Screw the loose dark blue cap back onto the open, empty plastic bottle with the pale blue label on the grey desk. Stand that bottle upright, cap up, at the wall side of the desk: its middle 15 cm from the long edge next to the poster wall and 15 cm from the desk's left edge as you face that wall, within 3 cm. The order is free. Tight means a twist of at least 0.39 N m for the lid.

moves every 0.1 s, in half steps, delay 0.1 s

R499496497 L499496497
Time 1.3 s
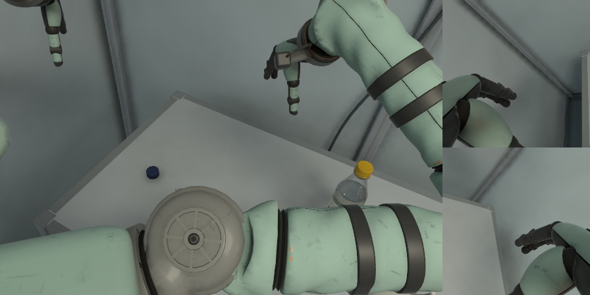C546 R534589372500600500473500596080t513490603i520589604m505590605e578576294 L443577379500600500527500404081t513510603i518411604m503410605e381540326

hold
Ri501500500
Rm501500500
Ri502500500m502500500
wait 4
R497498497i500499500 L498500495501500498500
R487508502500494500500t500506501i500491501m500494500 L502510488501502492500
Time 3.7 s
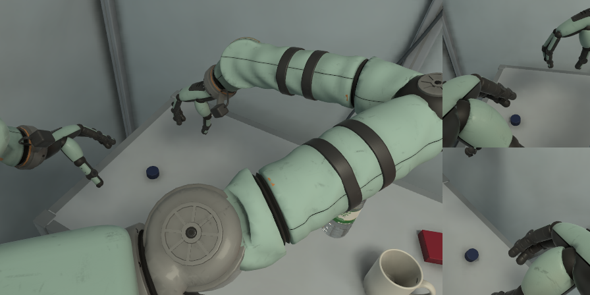C546 R494626388500600499412500548045t513511605i520568606m505569605e569564328 L460621354570571498503494400081t513510603i518411604m503410605e356588333

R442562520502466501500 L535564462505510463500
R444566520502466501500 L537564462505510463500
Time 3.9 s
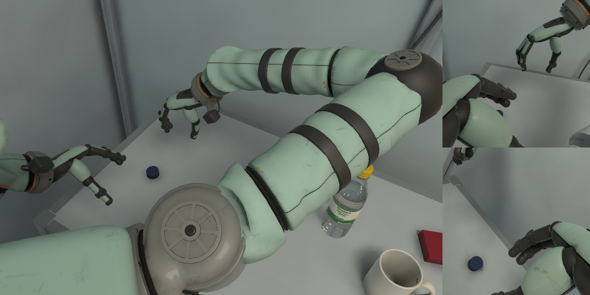C546 R488633390500600500407500536046t513510605i520568606m505569605e563562337 L464628350579561495498495400081t513510603i518411604m503410605e355603331

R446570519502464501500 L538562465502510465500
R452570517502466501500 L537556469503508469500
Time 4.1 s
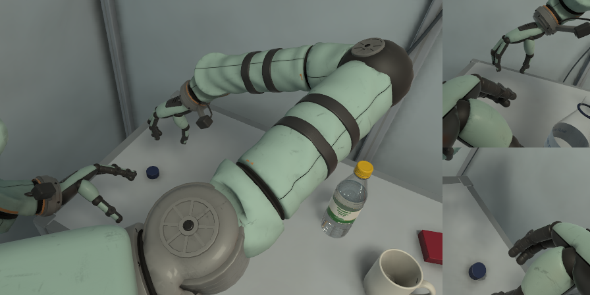C546 R482641392500600500403500523046t513510605i520568606m505569605e557563346 L468635346587550493493496400081t513510603i518411604m503410605e356618326

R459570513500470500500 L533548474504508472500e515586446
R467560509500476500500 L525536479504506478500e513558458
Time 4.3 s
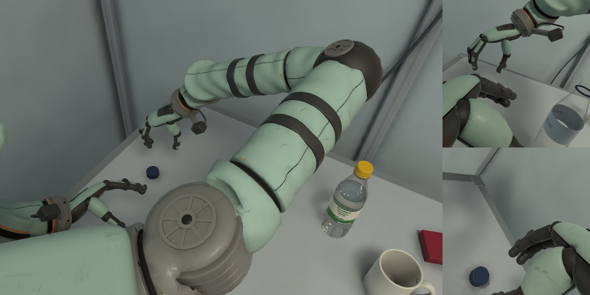C546 R477649394501600500401501511046t513510605i520568606m505569605e552568353 L473640343591540490490498401081t513510603i518411604m503410605e357631319

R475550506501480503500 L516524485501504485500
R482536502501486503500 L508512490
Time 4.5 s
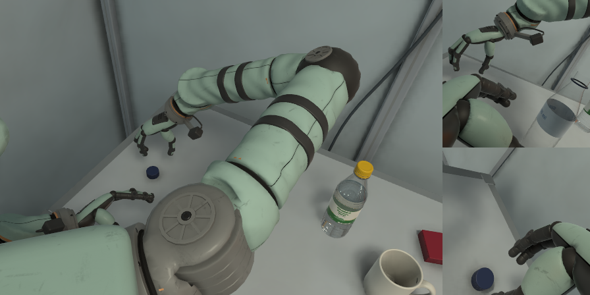C546 R474656396500600499400500502046t513510605i520568606m505569605e547574358 L475644341594533488488500401081t513510603i518411604m503410605e359637314

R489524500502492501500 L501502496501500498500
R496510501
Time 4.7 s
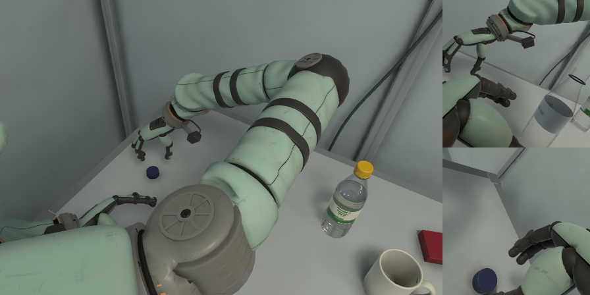C546 R472660396500600499400500497046t513510605i520568606m505569605e545578361 L476645340594531488487500401081t513510603i518411604m503410605e360640312

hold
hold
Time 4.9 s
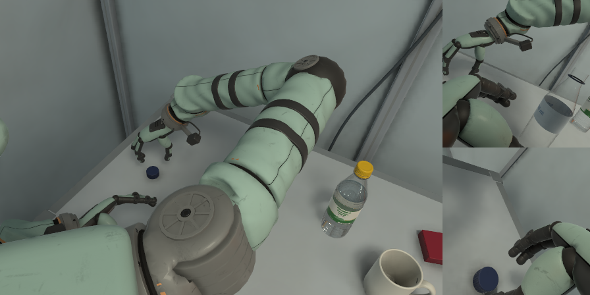C546 R472661396500600500400500496046t513510605i520568606m505569605e544580361 L476645340594531488487500401081t513510603i518411604m503410605e360640312

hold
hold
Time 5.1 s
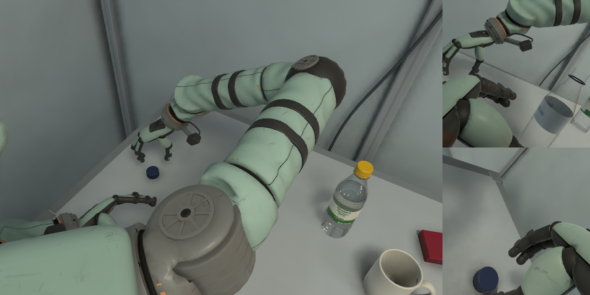C546 R472661396500600500400500497046t513510605i520568606m505569605e545580361 L476645340594531488487500401081t513510603i518411604m503410605e360640312

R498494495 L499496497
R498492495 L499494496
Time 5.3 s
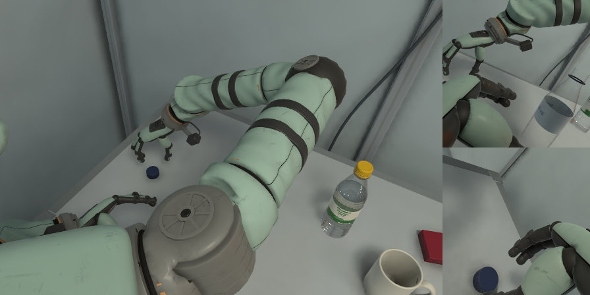C546 R472661396500600500400500497046t513510605i520568606m505569605e545580361 L476645340594531488487500401081t513510603i518411604m503410605e360640312

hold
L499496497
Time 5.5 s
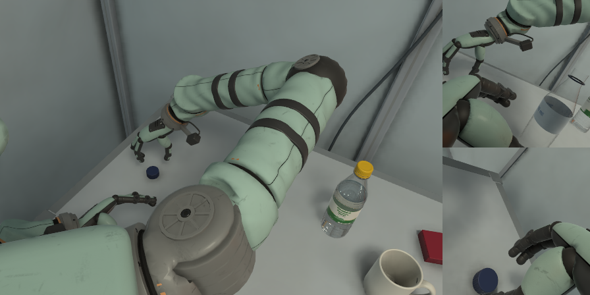C546 R472661396500600500400500497046t513510605i520568606m505569605e545579361 L476644340594531488487500401081t513510603i518411604m503410605e360640312

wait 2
L517498506501496498500
L539502516501492498500
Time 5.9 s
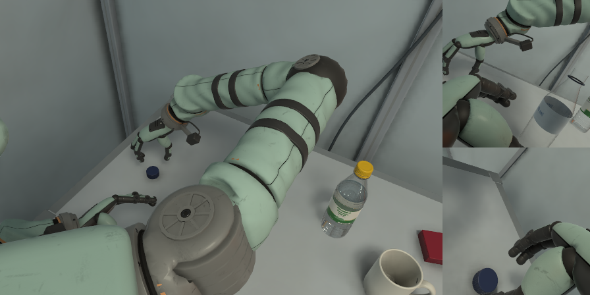C546 R472661396500600500400500497046t513510605i520568606m505569605e545579361 L476644340594531488487500401081t513510603i518411604m503410605e360640312

L560504528500488500500
R499500497 L576506536500486500500e589522513
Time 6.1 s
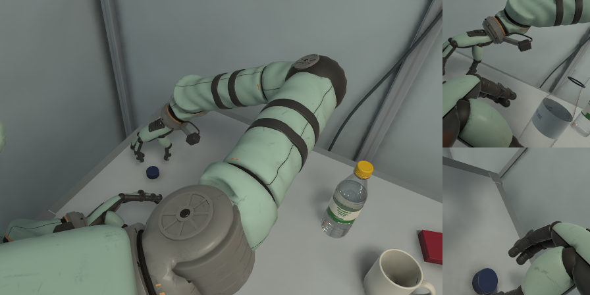C546 R472661396500600500400500497046t513510605i520568606m505569605e545579361 L480645342595530491490500400081t513510603i518411604m503410605e365643312

R494520500500498500500 L577506534500486500500e590516511
R489540500 L568506524500488500500t500498501i500502501m500503500e580512503
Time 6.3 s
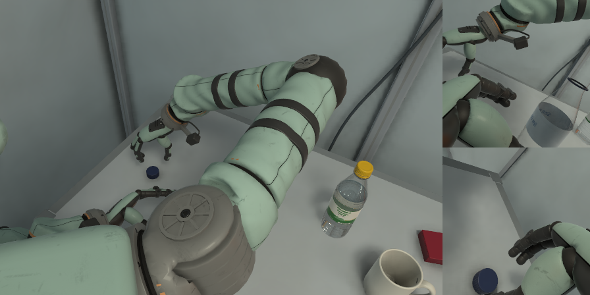C546 R472661396500600500400500497046t513510605i520568606m505569605e545579361 L489646346595530495495500400081t513510603i518411604m503410605e374645314

R487548500501500498500 L556508516500492500500t500495501i500505501m500505500
R490546499501500498500 L546508508500494500500m500505500
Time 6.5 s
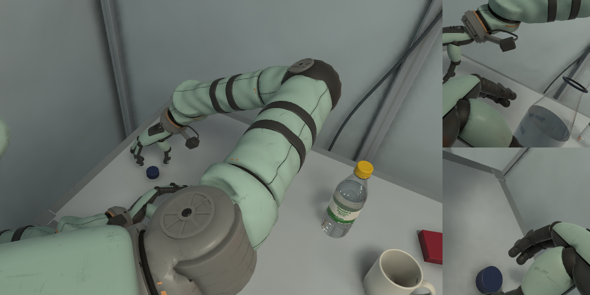C546 R471666396500600500400500496046t513510605i520568606m505569605e543582363 L497647350595530499499500400081t513510603i518411604m503411605e383647314

R494536498e487524508 L533506501t500496501i500503501m500501500
R499522497e489514507 L522504499t500491501i500505501m500502500
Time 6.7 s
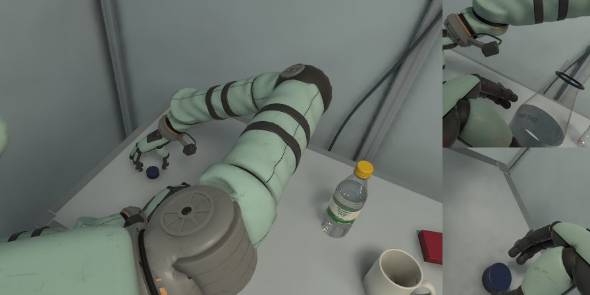C546 R470671397500600500400500496046t513510605i520568606m505569605e541586364 L502648351595530501501500400079t513506604i518416605m503415605e389648313

R501510498 L511502498t500499500i500502500m500502500
R499500497 L503498497t500494501i500504500m500503500
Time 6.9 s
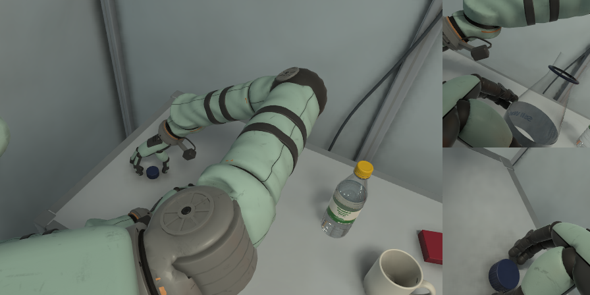C546 R470674397500600500400500496046t513510605i520568606m505569605e540587365 L505649351595530502502500400076t513504605i518417606m503415605e392648313

Lt500503499i500498499m500501500
Rt500503500i500497500m500497500 Lt500499499i500500499m500503500
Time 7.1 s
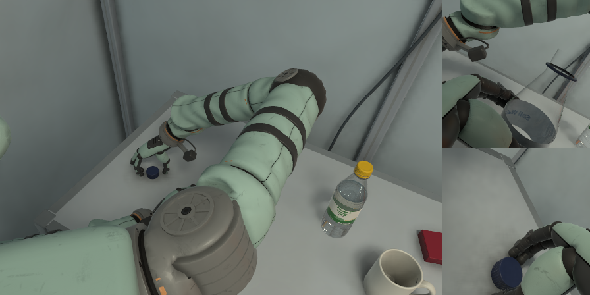C546 R470675397500600500400500496046t513510605i520568606m505569605e540588365 L505649351595530502502500400071t513502605i518419606m504417605e393648313

Rt500508500i500492500m500492500 Lt500495499i500505499m500508500
Rt500512500i500488500m500488500 Lt500489500i500512500m500512500
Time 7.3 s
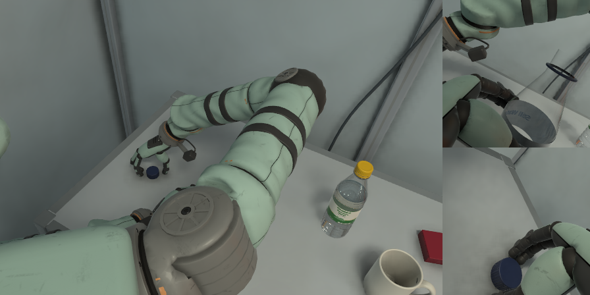C546 R470675397500600500400500496045t513511605i520568606m505569605e540588365 L505649351595530502502500400071t513502605i518419605m504418605e393648313

Rt500504500i500498500m500498500 Lt500488500i500513500m500512500
Rt501518496i499491498m500492498 Lt500495500i500504500m500501500
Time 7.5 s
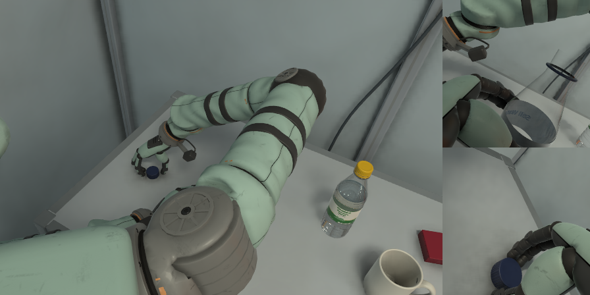C546 R470675397500600500400500496033t513516605i520562606m505562605e540588365 L505649351595530502502500400060t513497604i518424605m504424605e393648313

Rt500499500i500498500m500496500 Lt501479498i500512499m500504499
Rt501512497i499491498m500493498 Lt502463492i499522497m500509498
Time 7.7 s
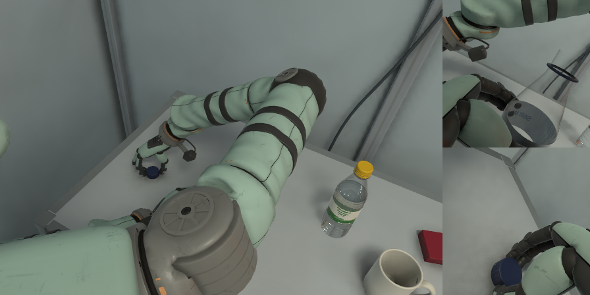C546 R470675397500600500400500496028t513520604i520560606m505561605e540588365 L505649351595530502502500400055t513495604i518428605m504428605e393648313

Rt503526490i498483495m499487495 Lt503457487i499528495m500514497
R499494497t505537483i498480493m499484493
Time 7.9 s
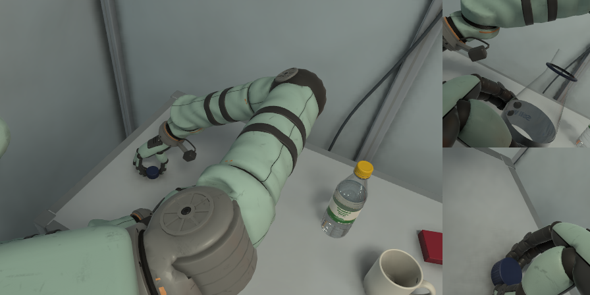C546 R470675397500600500400500496026t513520604i520559606m505558605e540588365 L505649351595530502502500400052t513492604i518428605m504427605e393648313

R499478497t504534485i498482494m500486494 Lt504458486i500532493m500518497
R499456497500498500500t503530488m500488496 L498496499t504461487i500531493m500517497
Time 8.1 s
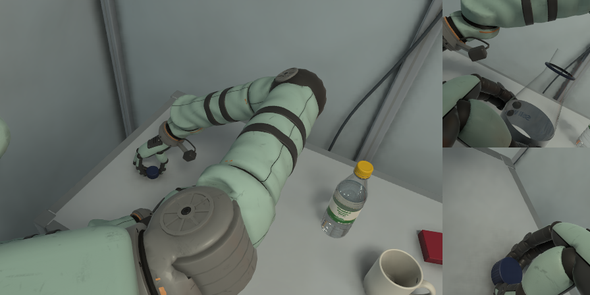C546 R470675397500600500400500496023t513522604i520558605m504557604e540587365 L505649351595530502502500400049t513489604i517428605m503427605e393648313

R499436497500496500500t502522492i498486496m500491497 L493488508500498500500t503466490i500526495m500515497
R497420497500494500500t502516496i499490498m500494499 L488478521500494500500t502471493i499521497m500511498
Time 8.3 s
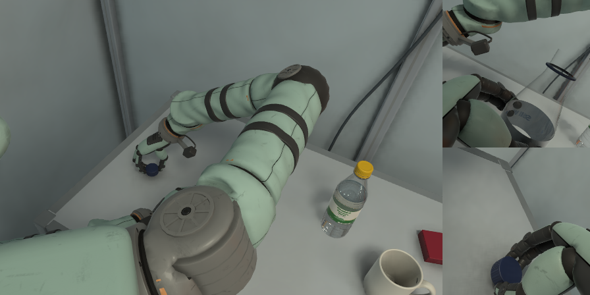C546 R470670397500600500400500495023t512522604i520558605m505557604e541585364 L505649351595530502502500400049t513490605i518429605m503428605e393648313

R498406499500494500500t502514496i499491498m500495498e508452488 L480474537502490501500t502478496i499516498m500508499e496484518
R499400497500492500500t502513497e507448488 L474474554500486500500t501482497i499513499m500506499e493480521
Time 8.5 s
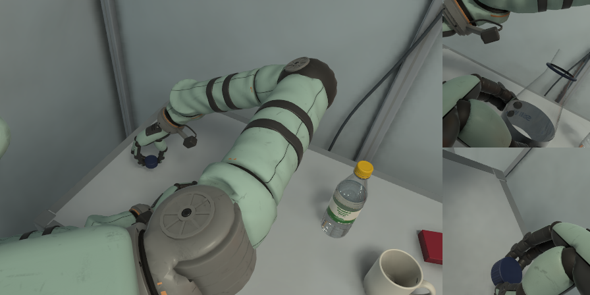C546 R470662397500600500400500493023t512522604i520558605m505557605e542580363 L504647354595530504504500400049t513490605i518429605m503428605e392647314

R497396497498490499500t502512497i498492498m500496498 L466482571500484500500t501484498i500512499e491482518
R497396497498490499500t502511497 L461490586500482500500t501484498i500511499e492484516
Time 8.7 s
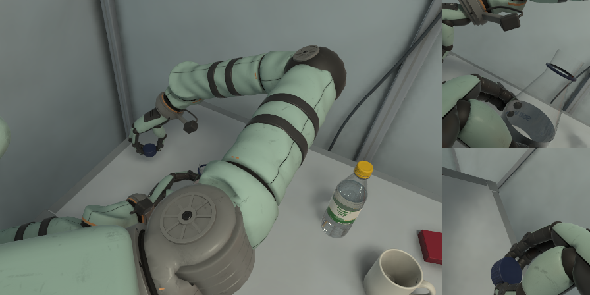C546 R470651397500600501400500490024t512521604i521558606m505557605e543574361 L501645360595531508509500400051t513491604i517428605m503428605e392645316

R499396502500490500500t502513497e511478487 L457496591500480500500t502478497i500515499m501508499e494484517
R504396506500490500500t502517495i499490497m500494498e508482490 L457496591500480500500t503468493i499522497m501511498e498482516
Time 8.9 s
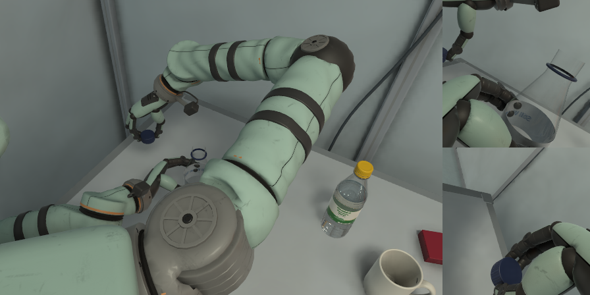C546 R470640397500600500401500486024t512521604i520558605m505557605e544569359 L497644370594531514515500401051t513492604i518428605m503428605e391643318

R517402519498488499500t502521494i499488497m500492498e499486496 L459498591502480501500t503461489i499526495m500514497e503482516
R526412533498488499500t502522493i499487496m500492497e494502504 L459498590502480501500t504459487i499528494e507480517
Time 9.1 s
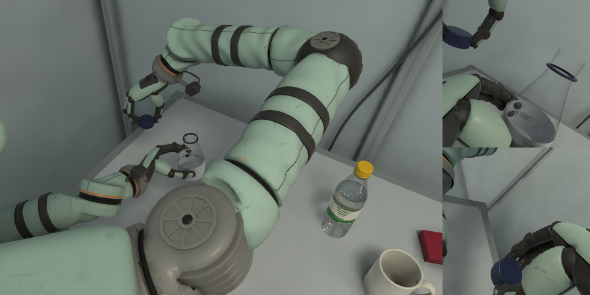C546 R470629397500600501402500483024t513521604i520558605m505557604e546567357 L493644380593531521522499403051t513492604i518429605m504428605e390641320

R534440546500488500500i498486496m500491497e491520514 L459500583500482500500t504460488i500527494e509482516
R537468551500490500500i498487496m500492497e485528518 L463500578500482500500t503463490i500526495e514482515
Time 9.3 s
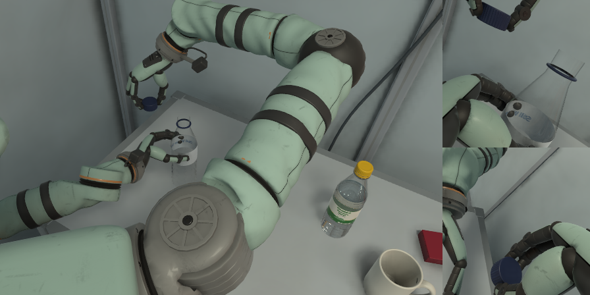C546 R473619401500600500402500478023t512521604i521558605m505557605e546567357 L488644391591531528529500404049t513491604i517429605m503429605e391639322

R531488543499494497500t503520494i498488497e484528520 L467506567500484500500t503467492i500523496m501512498e517486511
R523496530501496498500t503519495m500493498e486526516 L475512553500486500500t502472494i500519497m501509499e519490507
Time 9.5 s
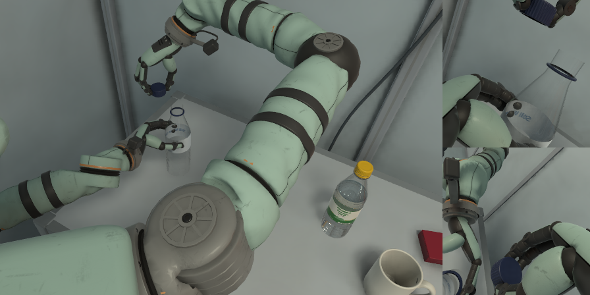C546 R478616407500600500403500474023t512521604i521558605m505557605e545569359 L484645400589531533535500406049t513491604i518429605m503429605e392637324

R512498513t503517495i498489497m500494498 L482516534502488501500t502477496i500516498m500508499e516490508
Rt503514497i498491498m500496499 L489516519502492501500t501480497i499514499m500507499e510488508
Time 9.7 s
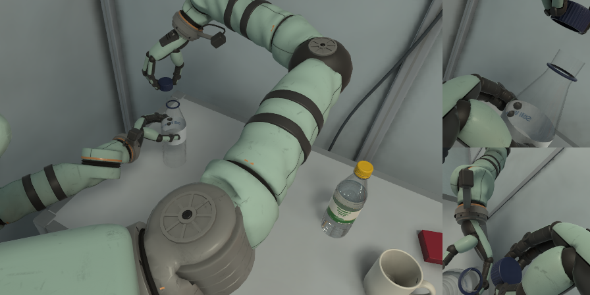C546 R480616411500600500404500472023t512521604i521558605m505557605e544572360 L482646407587531537540499408050t513491604i518429605m504429605e394636325

Rt503510498i498492498m501497499 L492510510t501482498i499513499m500507499e507488509
Rt502509498 L494506504500496500500e504490506
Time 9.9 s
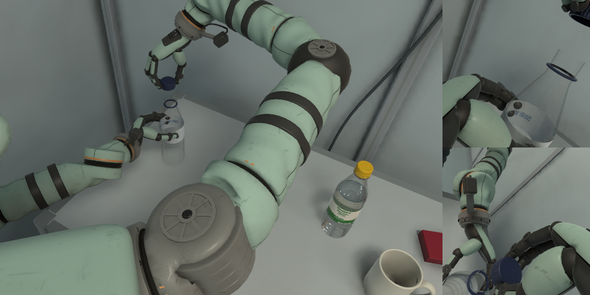C546 R481616411500600500404500472024t512521604i521558605m505557605e544572360 L480649410586531540542500409050t513491604i518429605m504428605e394635325

Ri499493499m500498500 Lt502475496i500517498m500509499
Lt502466492i499523496m500511498
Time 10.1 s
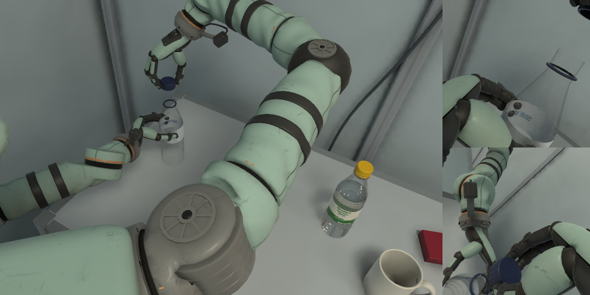C546 R481616411500600500404501472025t513520605i520558605m506557605e544572360 L480649410586531541543500410051t514492605i518429605m504428605e395634326

Rt501511497m500497499 Lt502460488i499527494m500514497
Lt502459487i499528494
